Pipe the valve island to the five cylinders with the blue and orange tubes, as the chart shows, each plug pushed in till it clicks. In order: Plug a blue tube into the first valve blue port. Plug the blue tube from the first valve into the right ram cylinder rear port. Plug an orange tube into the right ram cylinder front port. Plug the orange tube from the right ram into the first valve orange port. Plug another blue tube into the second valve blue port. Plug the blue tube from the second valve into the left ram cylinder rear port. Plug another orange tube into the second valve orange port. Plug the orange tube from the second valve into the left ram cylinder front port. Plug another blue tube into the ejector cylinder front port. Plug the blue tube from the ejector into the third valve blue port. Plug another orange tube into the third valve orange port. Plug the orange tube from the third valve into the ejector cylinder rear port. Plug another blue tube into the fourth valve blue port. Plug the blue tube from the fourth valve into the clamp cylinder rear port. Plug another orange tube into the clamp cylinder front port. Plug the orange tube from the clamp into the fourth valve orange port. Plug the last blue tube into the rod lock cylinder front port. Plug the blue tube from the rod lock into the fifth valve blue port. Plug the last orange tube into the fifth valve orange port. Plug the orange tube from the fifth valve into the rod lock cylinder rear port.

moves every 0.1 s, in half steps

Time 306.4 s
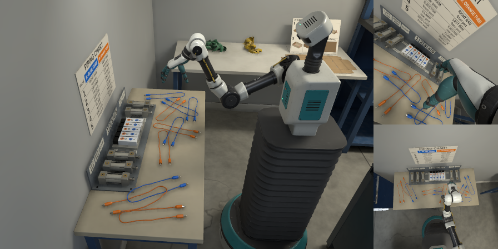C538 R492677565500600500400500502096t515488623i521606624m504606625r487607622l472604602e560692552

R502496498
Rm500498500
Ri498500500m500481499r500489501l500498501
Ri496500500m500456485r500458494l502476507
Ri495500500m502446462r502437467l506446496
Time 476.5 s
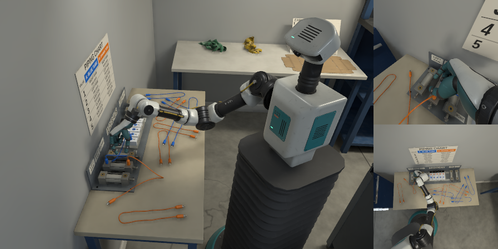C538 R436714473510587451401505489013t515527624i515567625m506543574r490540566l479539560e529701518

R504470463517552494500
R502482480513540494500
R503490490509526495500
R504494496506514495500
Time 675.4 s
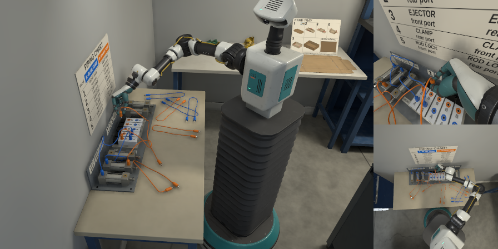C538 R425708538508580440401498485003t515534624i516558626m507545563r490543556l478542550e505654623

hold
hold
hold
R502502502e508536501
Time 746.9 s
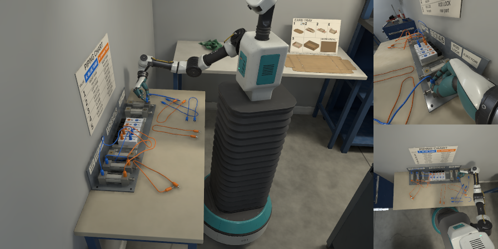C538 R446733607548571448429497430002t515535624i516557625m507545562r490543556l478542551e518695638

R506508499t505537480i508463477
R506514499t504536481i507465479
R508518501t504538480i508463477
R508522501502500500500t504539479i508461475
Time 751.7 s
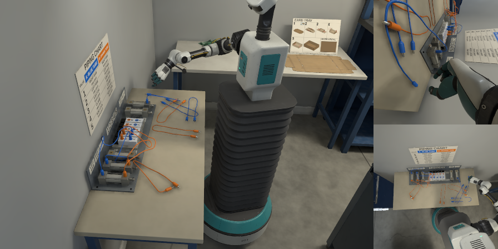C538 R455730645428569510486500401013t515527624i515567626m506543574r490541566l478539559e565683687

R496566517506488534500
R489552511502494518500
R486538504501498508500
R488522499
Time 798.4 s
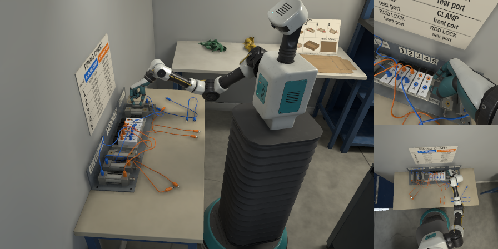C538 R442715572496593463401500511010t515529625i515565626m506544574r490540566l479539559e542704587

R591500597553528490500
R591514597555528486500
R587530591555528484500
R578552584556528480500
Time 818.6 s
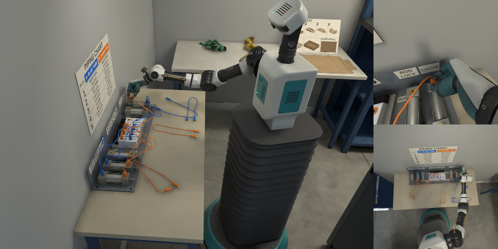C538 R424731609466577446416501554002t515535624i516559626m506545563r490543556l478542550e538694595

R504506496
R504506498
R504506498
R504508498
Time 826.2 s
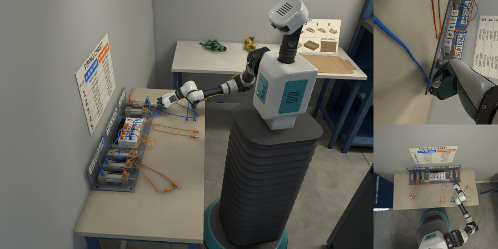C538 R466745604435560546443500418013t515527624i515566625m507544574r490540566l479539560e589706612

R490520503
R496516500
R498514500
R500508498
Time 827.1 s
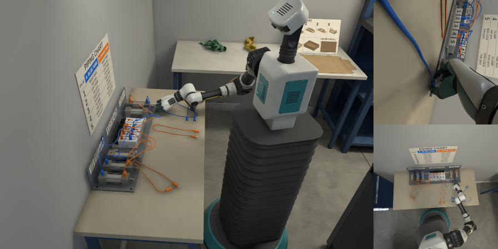C538 R465749604435560546443500418007t515532624i516563625m507544573r490540564l479539558e588708609

R500498500t501506498m500500497r500500497
R500496500t501505499i501494499m500500497r500500497l501500498
Rt502511497i502488497m500500497r500500497l501500498
Rt501507498i501493498m500500497r500500497l500500498
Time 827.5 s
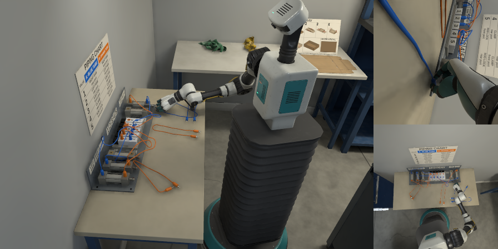C538 R465749604435561546443500418002t515535623i516560624m507544569r490540561l479539555e588708609

Ri500494498m500500497r500500497l500500498
Rm500500497l500501498
Rm500500497r500501498l500501498
Rm500500497l500501498
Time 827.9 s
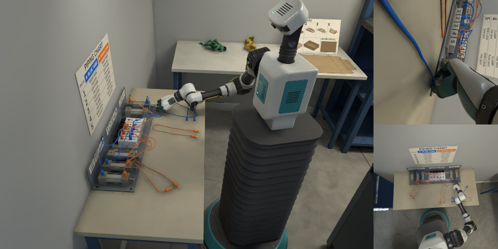C538 R466749604435561546443500418002t515535623i516560624m507544565r491540558l479540553e588708609

hold
Rm500501498r499501499l500501499
hold
R498498496
Rr500501499
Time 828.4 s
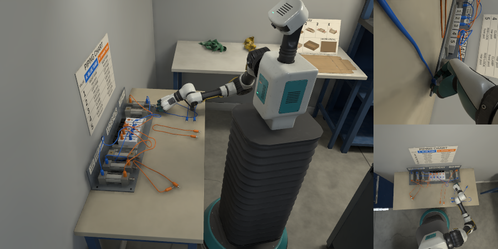C538 R465749604435561546443500418002t515535623i516560624m507545563r490541557l478541551e588708609

hold
hold
Rt500503499i500497499
Rt500499500i500499500
Rt500501500
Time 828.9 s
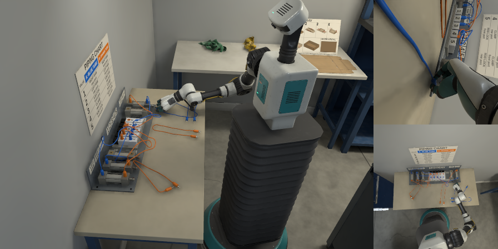C538 R465749604435561546443500418004t515534623i516560624m507545563r490542556l478541551e588708609

R500496498t500501500i500499500
Rt500500501i500501500m499499511r500498509l501498508
Rt501504499i501496499m499499509r500499507l501498506
Rt501508498i501493498m500500503r500500502l500500501
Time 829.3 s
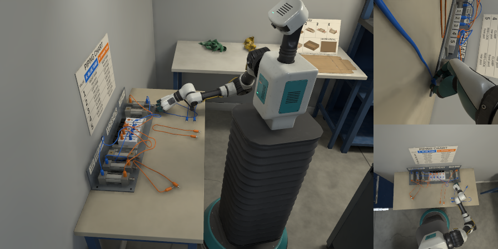C538 R465749604435561546443500418003t515534623i516560624m506543571r490541563l479540557e588708609

Rm500500497r500500497l500500498
Rt501507498i501493498r500500497l501500498
Rm500500497r500501497l501501498
Rm500500497r500501497l500501498
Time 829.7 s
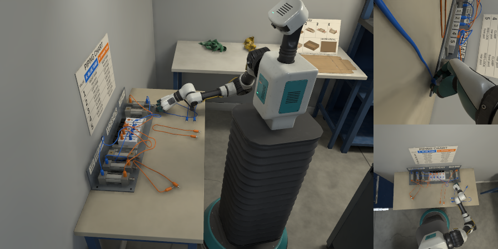C538 R465749604435561546443500418002t515535623i516560624m506544567r490541559l479541554e588708609

Rt501507498m500500497l500500498
Rm500501497r500501498l500500498
R502494498
R502486496
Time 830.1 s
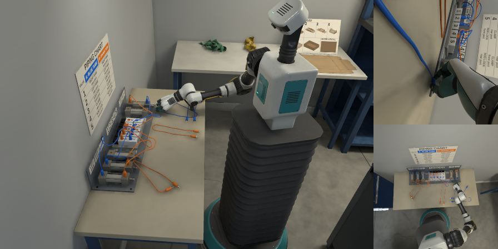C538 R465748604435561546443500418002t515535623i516560624m506545563r490542557l479541552e588708609

R503474494
R507448489
R512422485
R512402479495500494500i501493498r499501499l500501499
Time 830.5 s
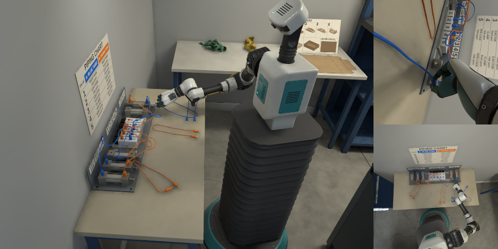C538 R467737602435561546443500418002t515535623i516560624m506545563r490542557l478541551e588703615

R509398473490502485500
R500408466483504478500t501509498i501492498
R492426463479508470500
R486440461476512468500
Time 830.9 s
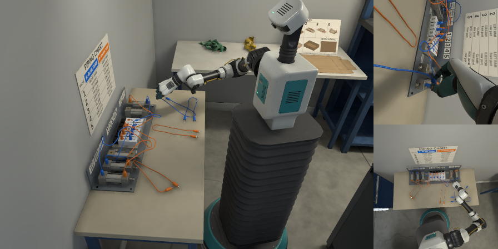C538 R467721596448575540439500420002t515535624i516560625m506545563r490543556l478542551e581689625

R483452460476512468500t501511496i501489496
R481464460474512469500t501508497i501491497
R480472462474512469500t501507498i501492498
R478476462474514469500
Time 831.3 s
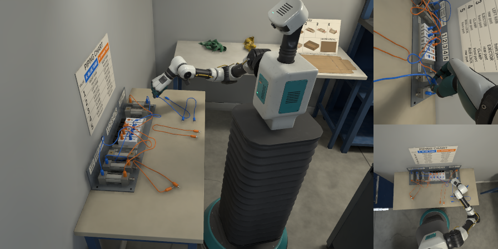C538 R464715588469590529433500426002t515535624i516560625m506545563r490543556l478542551e567696617

R478478464473514471500
R478480464473514473500
R478482466473516473500t501510497i502490497
R478484466473516473500
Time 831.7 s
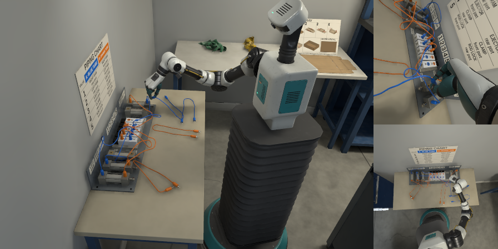C538 R460712581489599513425501433002t515535624i516559625m506545563r490543556l478542551e553700605

R480484468471516475500
R481486470471516477500
R479488470469516477500
R476490468469516477500
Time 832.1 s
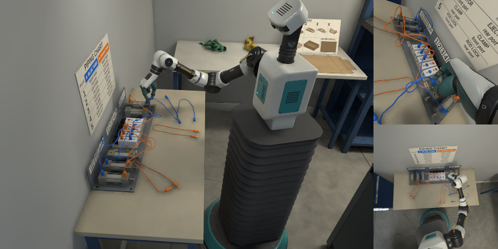C538 R456711574507599492419501442002t515535624i516559625m506545563r490543556l478542551e544698597

R477490470470516479500
R476494468468516479500
R475496471468516481500
R472500469466516482500
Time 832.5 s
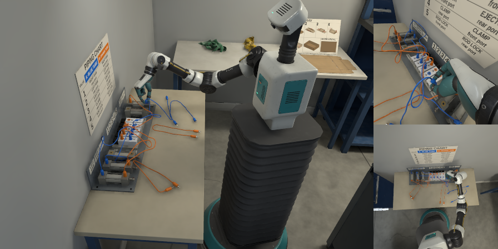C538 R451710567518593469413501451002t514535624i516559625m506545563r490543556l478542551e537695593

R468504467466516482500
R464512466466516484500
R458522464466516484500
R454538463468516485500t503509498
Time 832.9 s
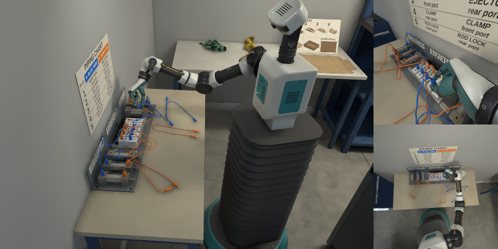C538 R443713560525580446408501460002t514535624i516559625m506545563r490543556l478542551e532693587

R451552461473512489500t503511497i501489496
R462562468483508494500t503513496i501487495
R477562478t503516494i502485494
R493548489t503518493i503483493
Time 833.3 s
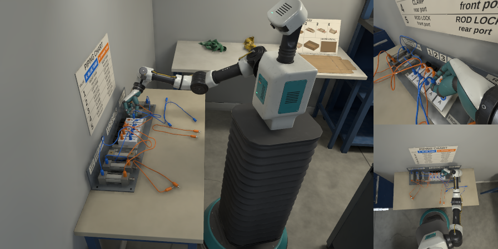C538 R436726554526573436407502464001t515535624i516559625m506545563r490543556l478542551e525688579

R499528494t503520492i503481492
R502512498t504522491i504479491
Rt503515495i503485495
Rt502508497i501491497m500501499
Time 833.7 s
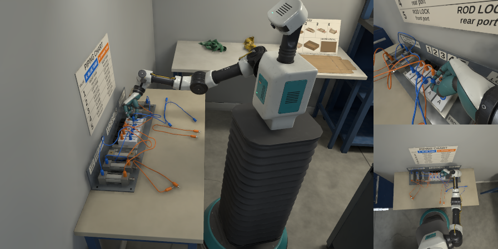C538 R436729554525573437407501464001t515536624i517559625m506545563r490543556l478542551e524687578

hold
hold
Rt502510497
hold
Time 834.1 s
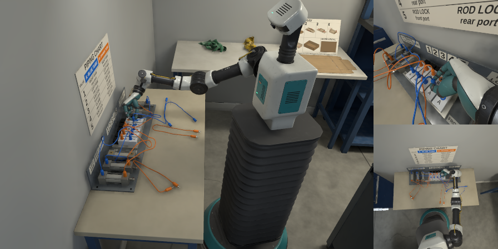C538 R436729554525573437407501464003t515535624i516559625m506545562r490543556l478542551e524688578

R506494499
hold
hold
hold
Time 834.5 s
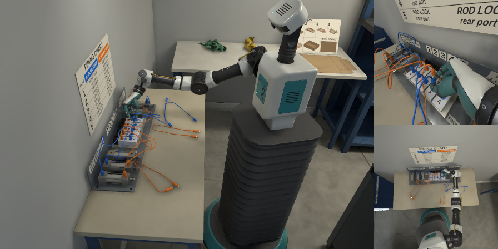C538 R436729554525573437407501464003t515535624i516559625m506545562r490543556l478542551e525688578

R506500497494500499500
R510502497490500497500
R510504497488500497500
R510504497488500497500
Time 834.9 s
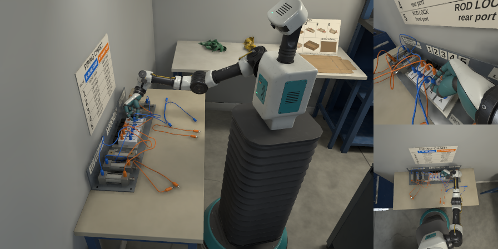C538 R437730554527568432407501464003t516535624i516559625m506545562r490543556l478542551e524687579

hold
hold
hold
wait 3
R506496497500500502500
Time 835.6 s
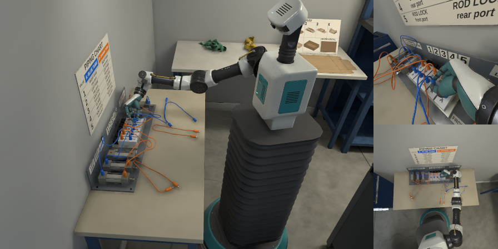C538 R437730554527567430407500464003t516535624i516559625m506545562r490543556l478542551e524687579

hold
R506498497498500502500
R506500497498500502500
R504506500
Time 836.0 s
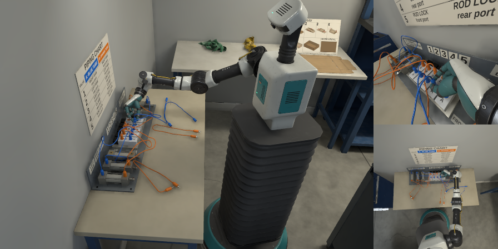C538 R438730553526566430407499464003t516535624i516559625m506545562r490543556l478542551e525688579

R504508500
R504506498t501509498m500500501
R506506497
R506506497
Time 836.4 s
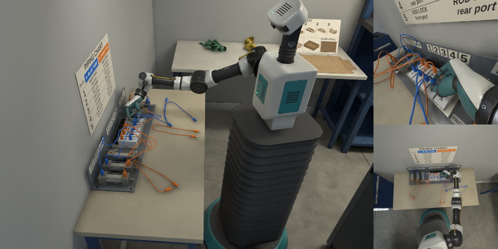C538 R438732554526566430407498464003t516535624i516559625m507545563r490543556l478542551e524687579

R504496498t501511497i502490497
Rt500514496i502487496
Ri502487495
Ri502486495
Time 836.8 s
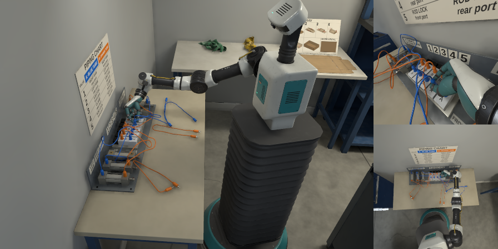C538 R438732554526566430407499464002t516535624i516559625m507545563r490543556l478542551e524687579

hold
hold
Ri502488496
Rt501510497i502490497
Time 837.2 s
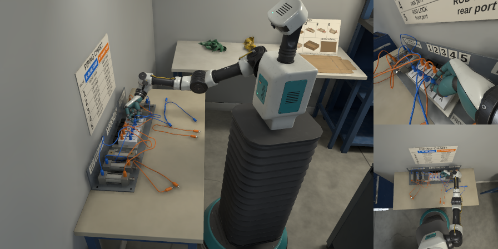C538 R438732554526566430407499464002t515535624i516559625m507545563r490543556l478542551e524687579

R504496500502500500500
R504498500
Rt500510497
R504500498
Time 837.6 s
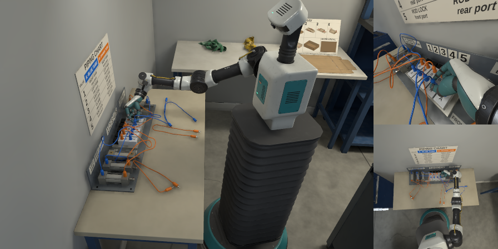C538 R438732554526567430407499464002t516535624i516559625m507545563r490543556l478542551e524687579

Rt500512496i501487495
R504502498t501515495i502485494
R506504497t501517494i503483493
R506506497t501520492i503481492
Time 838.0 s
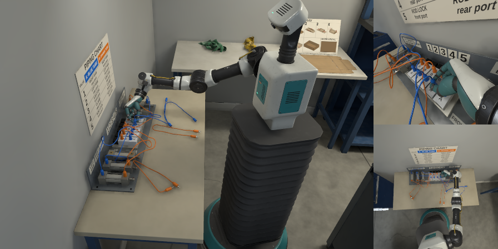C538 R438733554526567430407499464002t516535624i516558625m507545563r490543556l478542551e523686579

R506508497t501522491i503479491
Rt501523491i504478490
hold
hold
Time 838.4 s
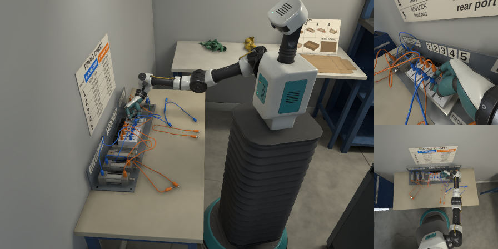C538 R438734554526567430407499464001t517536624i521558625m506545563r490543556l478542551e523686578

hold
R504504498t502527488i501473486
R504510502t504538479i503463477l500500501
R506516501t504539478i505462476
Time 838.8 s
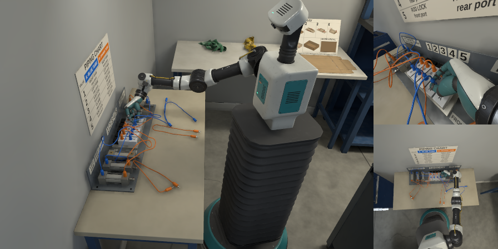C538 R438734554526567430407499464001t517536624i517558625m507545563r490543556l478542551e522684578

R508522503i508462476
R510526503i508461475l501500500
R512530503
Rt503538477i508461476
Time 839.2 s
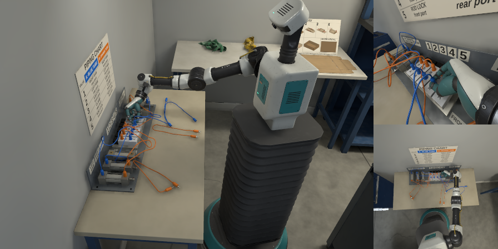C538 R438736554525567430407498464000t519538623i516560625m507546563r489543556l478542551e521682578

hold
hold
hold
R506506499502500498500
R502496498502500500500t500529486i506468484
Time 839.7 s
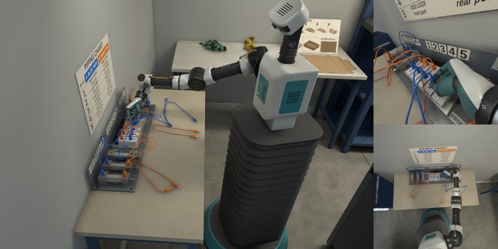C538 R438736554525567430407497464000t520539623i516560625m507546563r489543556l478542551e521682578

R502494496t500510496i502488496
Rt500499500i500501500
R504496498500500500500t501498499i500504500
Rt501498499i500505500
